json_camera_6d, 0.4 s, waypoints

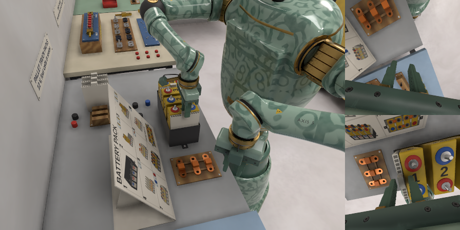R 49 -14 896, -3 74 68, -23 -66 71, 26. L 164 148 664, -1 74 67, 90 30 -31, 26. Base. Camera 772, 1 -74 -68
{"right": {"position": [0.049, -0.014, 0.896], "rotation": [-0.972, 0.141, -0.189, -0.235, -0.663, 0.711], "gripper": 0.026}, "left": {"position": [0.164, 0.148, 0.664], "rotation": [0.437, -0.601, 0.669, 0.899, 0.305, -0.314], "gripper": 0.026}, "base": [0.000, 0.000, 0.000]}

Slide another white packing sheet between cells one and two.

{"right": {"position": [0.042, -0.038, 0.879], "rotation": [-0.972, 0.141, -0.190, -0.235, -0.663, 0.711], "gripper": 0.026}, "left": {"position": [0.164, 0.148, 0.664], "rotation": [0.437, -0.601, 0.669, 0.899, 0.304, -0.314], "gripper": 0.026}, "base": [0.000, 0.000, 0.000]}
